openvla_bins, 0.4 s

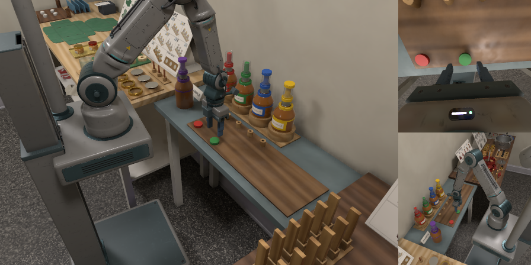R 62 -14 1225, 2 79 61, 56 50 -66, 58. Base. Camera 816, -2 -79 -61

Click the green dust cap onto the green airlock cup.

126 144 139 128 128 128 133 128 128 128
